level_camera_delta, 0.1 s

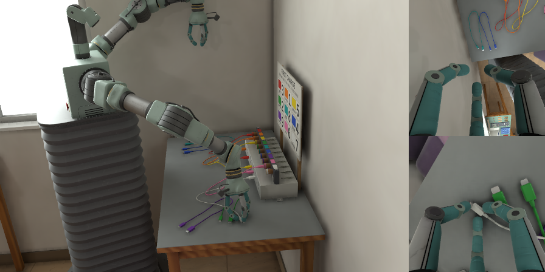R 77 884 1294, 12 94 -33, -29 35 89, 23, tips 0 -20 147, 15 10 147, -16 11 146. L -46 375 2043, 0 100 0, 37 0 -93, 30, tips 0 23 147, 20 -11 147, -20 -11 147. Camera 902, -3 39 92, 100 7 0

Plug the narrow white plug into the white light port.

R498497501515502506512t500501499i508507503m497508502 L501500500500500500501t500500500i501500500m500500500
